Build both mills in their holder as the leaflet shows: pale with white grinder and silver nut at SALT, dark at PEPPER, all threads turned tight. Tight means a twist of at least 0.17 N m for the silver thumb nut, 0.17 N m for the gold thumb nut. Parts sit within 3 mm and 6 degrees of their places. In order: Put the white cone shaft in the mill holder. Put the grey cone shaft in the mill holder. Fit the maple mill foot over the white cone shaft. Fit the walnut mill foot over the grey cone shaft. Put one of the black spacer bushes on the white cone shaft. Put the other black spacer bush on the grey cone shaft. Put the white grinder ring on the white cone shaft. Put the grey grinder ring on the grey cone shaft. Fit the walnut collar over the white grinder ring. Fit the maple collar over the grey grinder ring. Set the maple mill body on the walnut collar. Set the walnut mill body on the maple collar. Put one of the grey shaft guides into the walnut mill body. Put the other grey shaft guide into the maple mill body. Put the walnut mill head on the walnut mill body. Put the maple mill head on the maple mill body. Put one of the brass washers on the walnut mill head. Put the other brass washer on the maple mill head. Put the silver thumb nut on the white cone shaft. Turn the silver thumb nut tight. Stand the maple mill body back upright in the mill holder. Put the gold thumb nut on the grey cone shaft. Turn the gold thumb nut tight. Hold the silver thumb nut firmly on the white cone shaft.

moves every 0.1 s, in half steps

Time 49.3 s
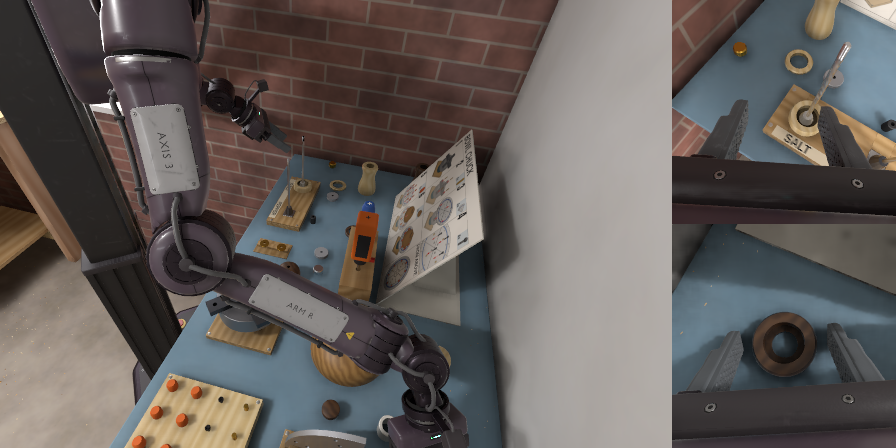C542 R553666280517579441404499472072e464581327 L476631478571567520526500404060e352569481

hold
R498500501
R498500501499500498494
hold
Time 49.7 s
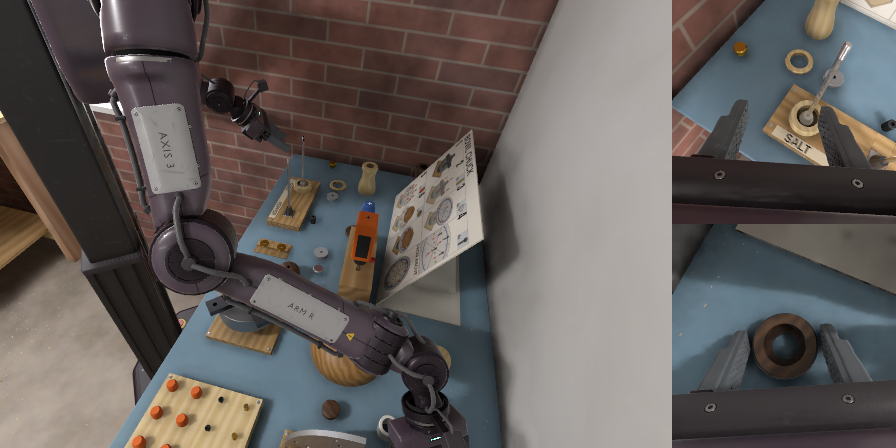C542 R553666280517578440404500472060e465581327 L476631478571567520526500403060e352570481

R496496501500500500494
hold
R498498501500500500494
hold
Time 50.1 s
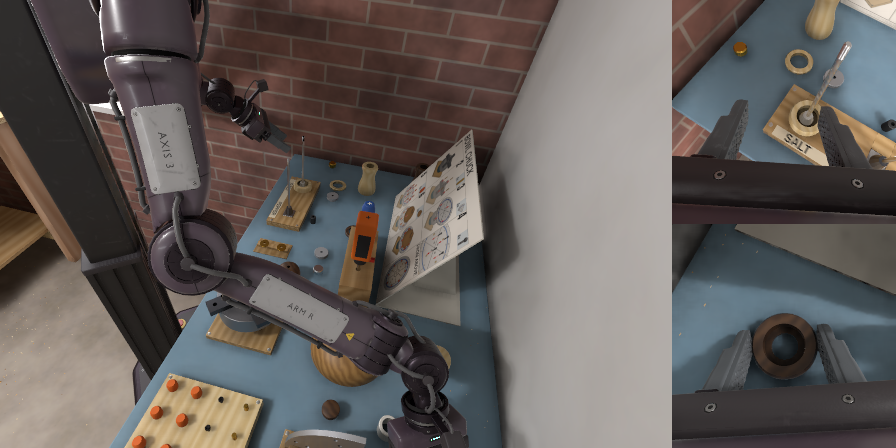C542 R553666280517579441404500472054e464581327 L476630478571567520526500404060e352570481

hold
R497480502500498500500e487494487
R498458507
R501444524502492499500
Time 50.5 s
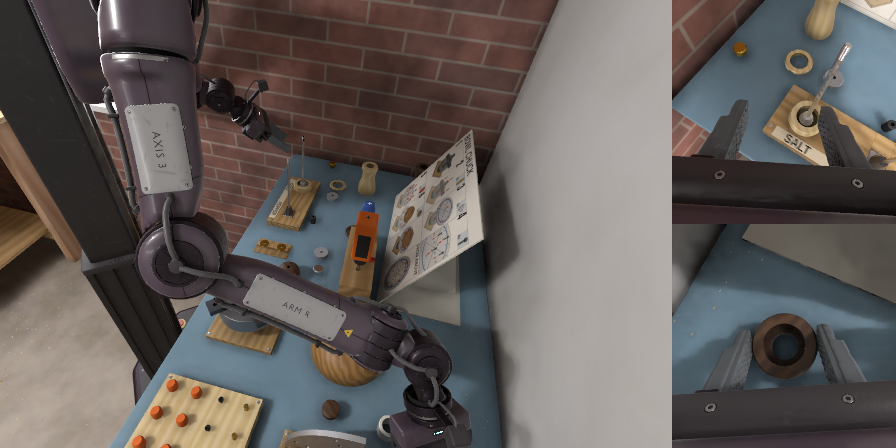C542 R553660281518579441404500471054e462581325 L476630478571567520526500404060e352569481

R507436548500486500500
R511430563500482500500
R512428571500478500500
R512426574500476500500
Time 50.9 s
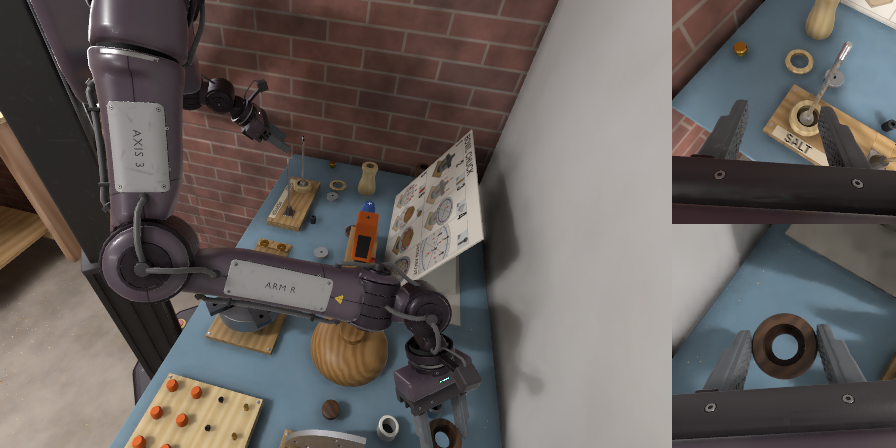C542 R556645296527579445410500456054e454579322 L476631478571567520526500404060e352569481

R512426574500478500500
R511426573500478500500
R511424573500478500500
R514424573500478500500
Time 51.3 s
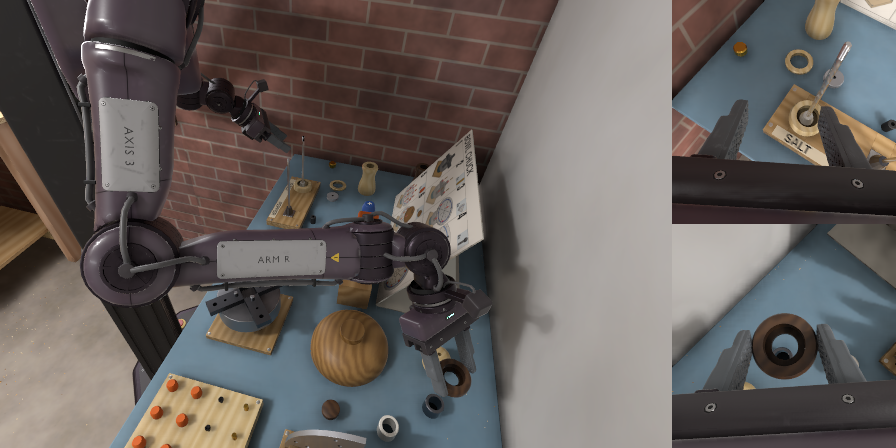C542 R559628312536579450419500441054e451578319 L476631478571567520526500404060e352570481

R514426573500476500500
R512426574500476500500
R510426575500478500500
R510424575500478500500
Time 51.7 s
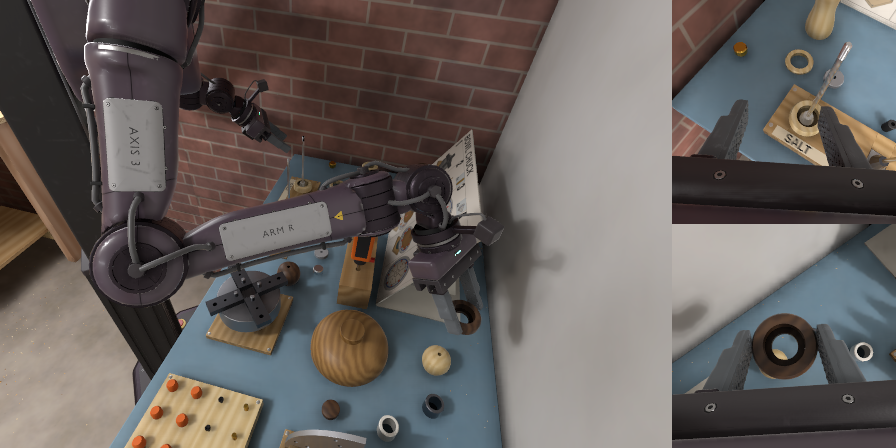C542 R562612329544579458431500428054e453578319 L476631478571567520526500404060e352570481

R511424573500478500500
R512426574500478500500
R509430577500476500500
R494440581500472500500
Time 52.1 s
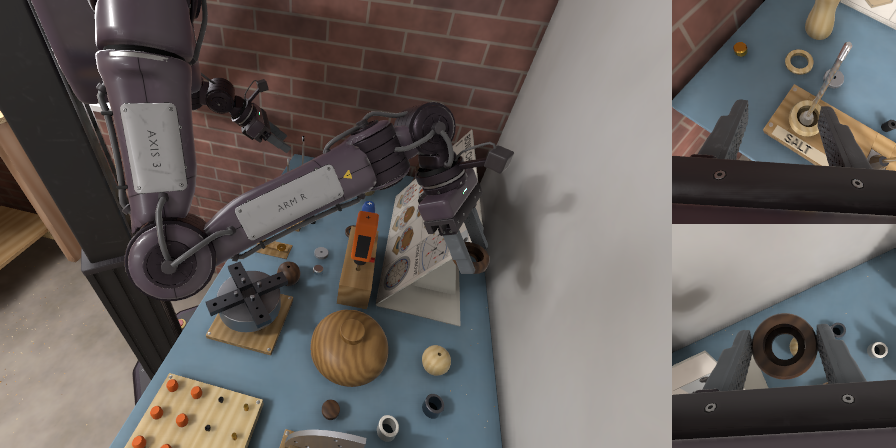C542 R564596346551579466446500416054e459580323 L476631478571567520526500404060e352570481

R479454584500468500500e498518530
R468478586502466499500e483516523
R462500585502466499500e475510514
R462512585500464500500
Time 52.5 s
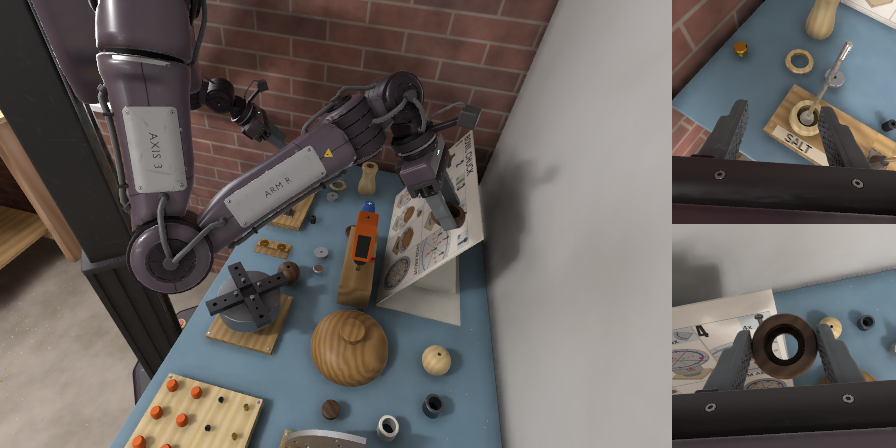C542 R557593365559579481469500405054e457583328 L476630478572567520526500404060e352570481

R464514584500464500500
R462516585500464500500
R462516585500464500500
R461516586502464499500
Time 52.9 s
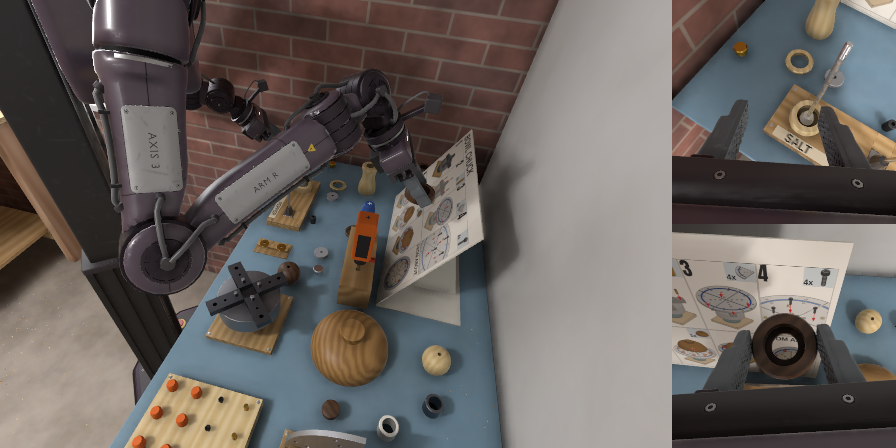C542 R549596384562579497497499400054e454582327 L476631478571567520526500404060e352570481

R461516586503464500500
R461516586501464502500
R459514585500464500500
R457516584500464500500
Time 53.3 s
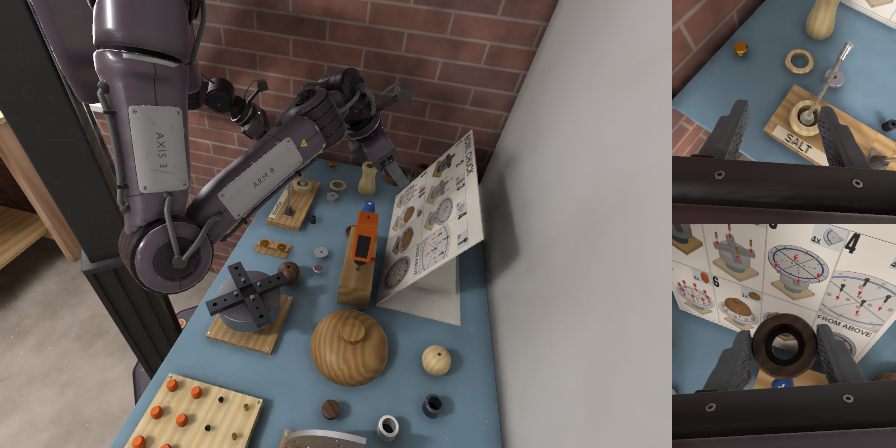C542 R541600404560579514524499403054e455582327 L476631478571567520526500404060e352570481

R451516581500466500500
R445514576502466499500
R435516570501464502500
R423516564501464502500
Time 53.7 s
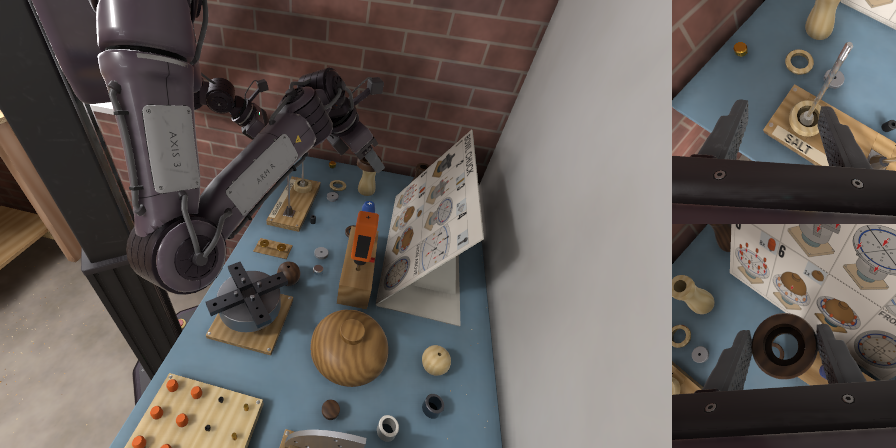C542 R528604421553579530549500413054e459582326 L476631478571567520526500404060e352570481

R414514559502464499500
R408514551502466499500
R403516545501466502500
R399516543501466502500e571468488
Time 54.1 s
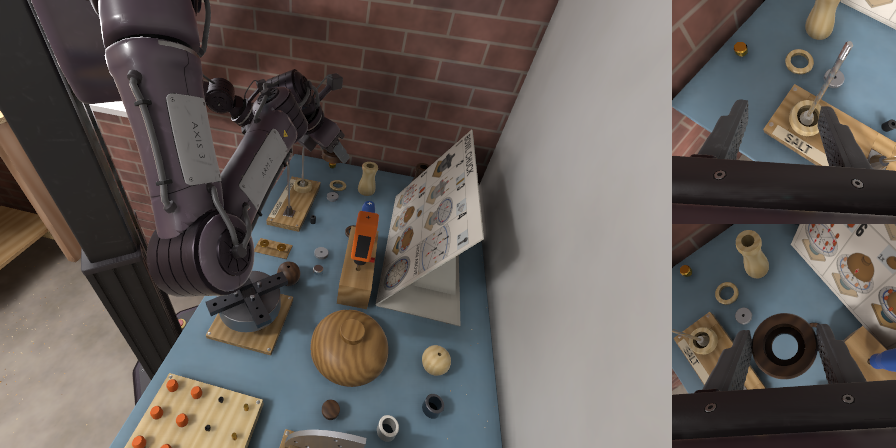C542 R507607432544579544571500429054e470575320 L476631478572567520526500403060e352570481

R399514543500468500500e588466503
R401516539500470500500e574476521
R403516538501470502500e557488532
R424512526500476500500e542496531
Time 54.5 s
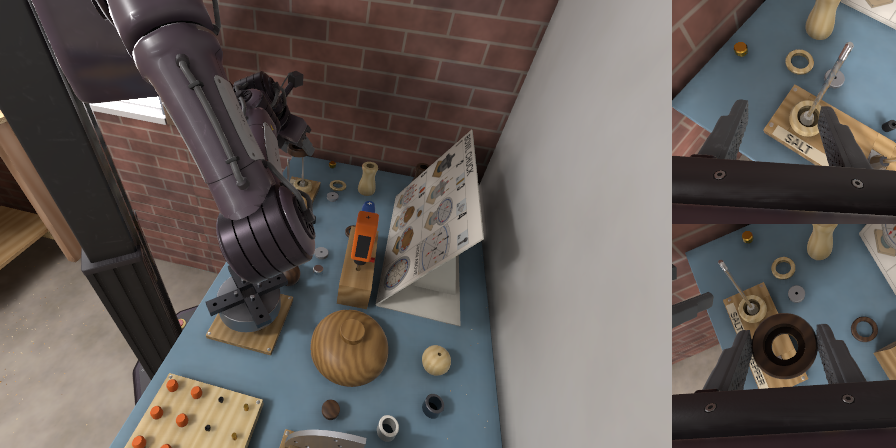C542 R487611441533578553585500447054e488570323 L476631478571567520526500404060e352569481

R447508516498482501500e524500524
R471504508e507504512
R490500500500498500500e498504504
hold
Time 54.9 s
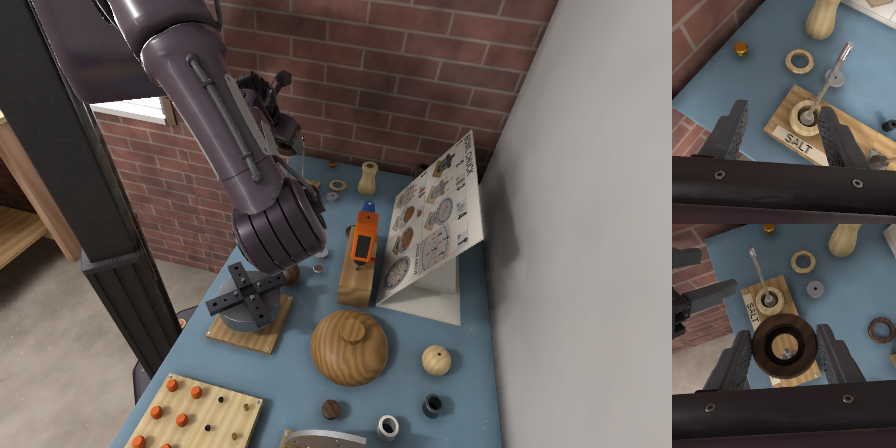C542 R482612442530579554588500452054e491570327 L476631478572567520526500404060e352570481

hold
R499514498502500499500
R499534498
R500558497
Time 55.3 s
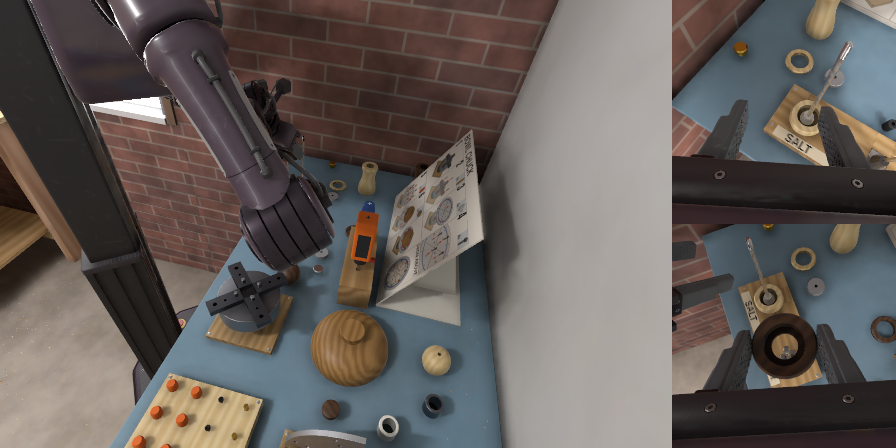C542 R482617442530579554588500452054e493569327 L476631478572567520526500404060e352570481

R498578497
R498586497
R498588497
R499590498
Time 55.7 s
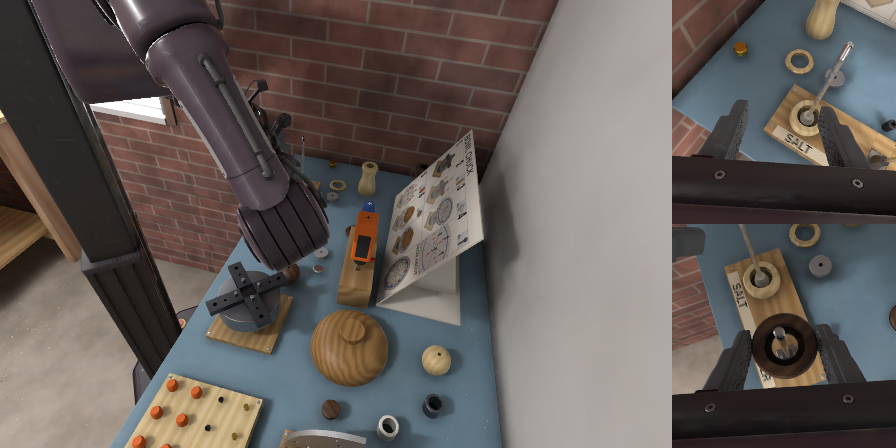C542 R482637442530579554588500452054e492571329 L476631478572567520526500404060e352570481

R497588500e489518519
R498584497e490516520
R499576498e488516517
R499556498e488514514
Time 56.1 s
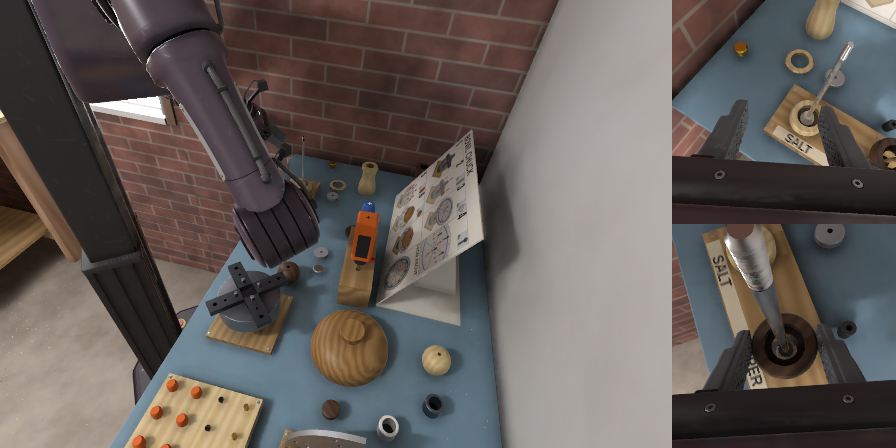C542 R482655442530578554588500452054e489575334 L476631478571567520526500404060e352569481

R499536498e495510509
R498522497
R498516497
R499514498
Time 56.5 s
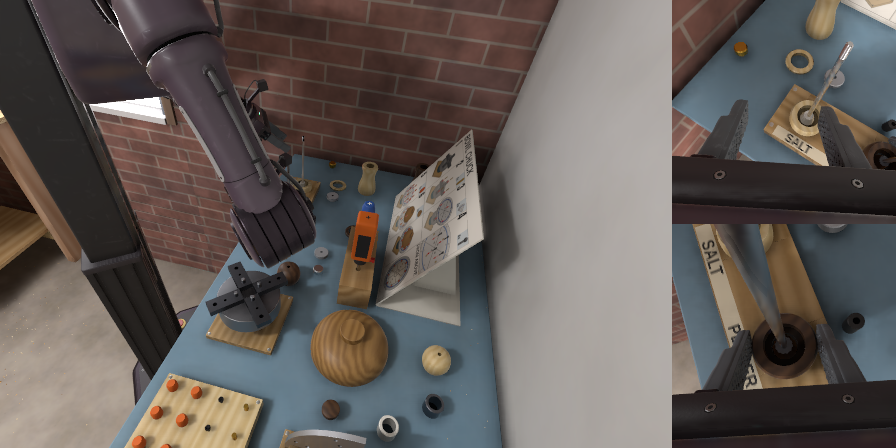C542 R482660442530579554588500452054e488577335 L476631478572567520526500404060e352570481

R497512500
hold
R499500498
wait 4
R500500497
hold
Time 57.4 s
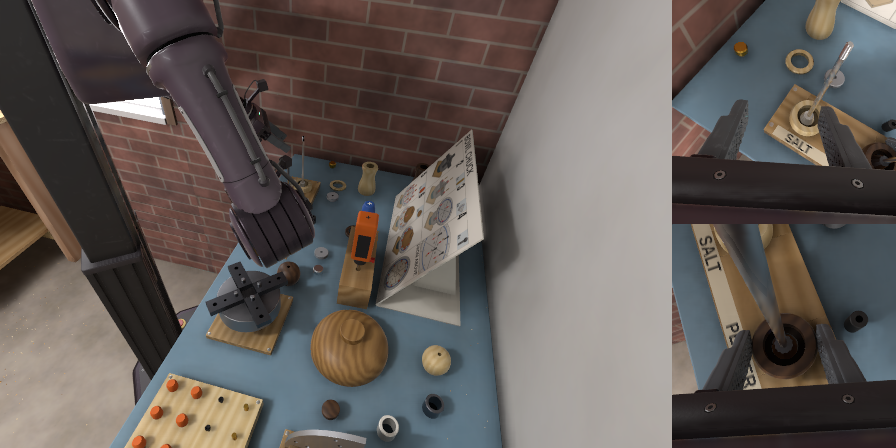C542 R482661442530578554588500452054e487578336 L476631478572567520526500404060e352570481

hold
hold
R500500497500500500518
hold
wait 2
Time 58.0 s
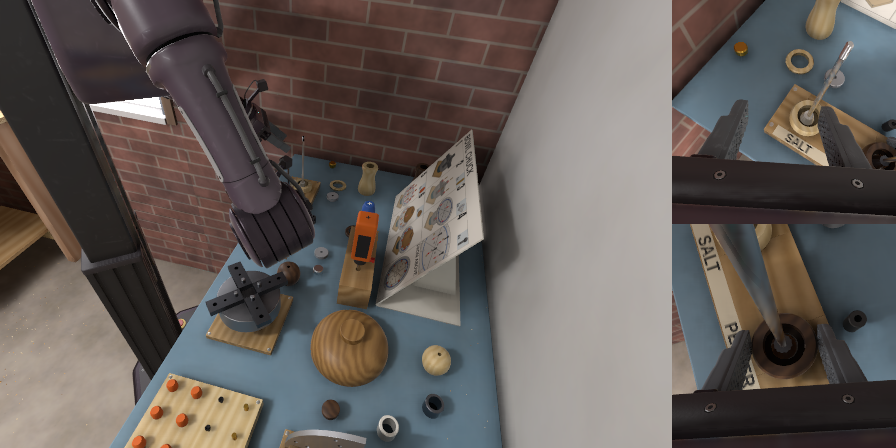C542 R482661442530578554588500452062e487577336 L476631478572567520526500404060e352570481

R497500500
hold
R495494494
R491484485
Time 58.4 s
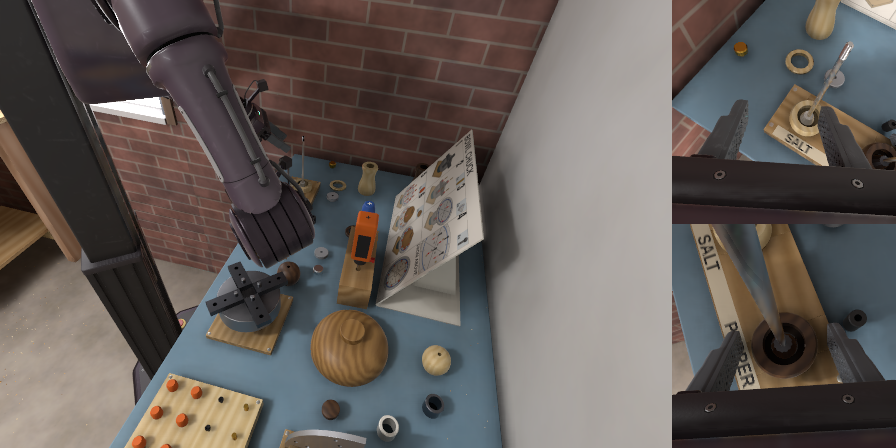C542 R482661441530578554588500452072e487577335 L476631478572567520526500404060e352570481

R482474471
R477462457
R487460454502500499494
R508466458500500500500
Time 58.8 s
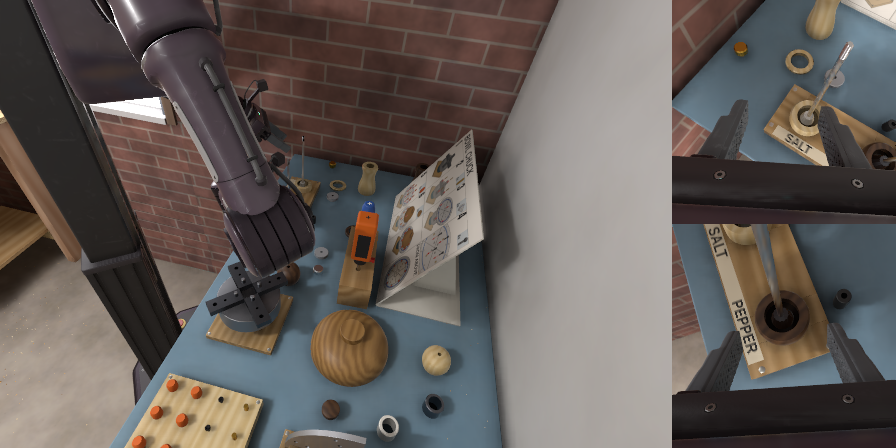C542 R479654433530578555588500452072e488573328 L476631478572567520526500403060e352570481

R535474467
R561486478e528460474
R565494485
R548496490500500500494
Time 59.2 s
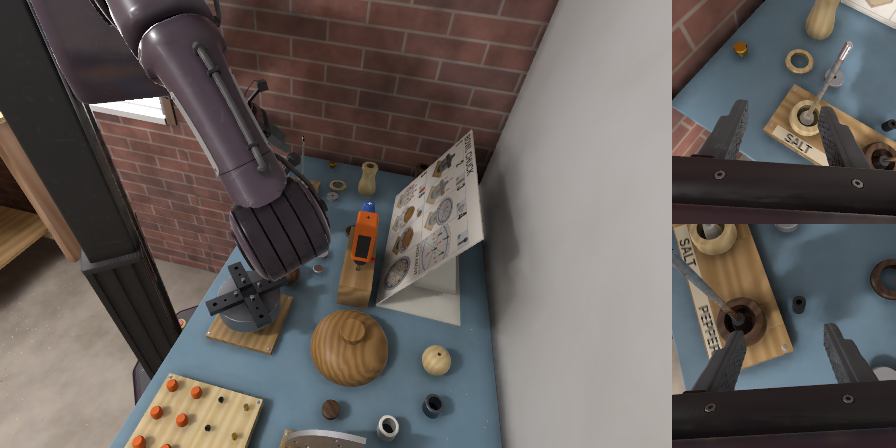C542 R490650428530578554588500452066e492565321 L476631478571567520526500403060e352570481

R526498495
R508498497500500500494
hold
R499498498500500500494
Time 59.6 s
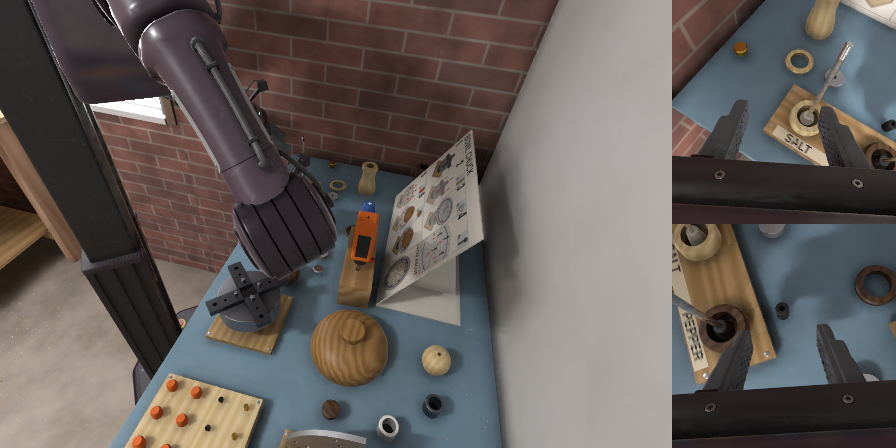C542 R493650427530579554588500452054e493563320 L476630478572567520526500404060e352570481

hold
R500500500500500500494
R498500501
R498498501500500500494
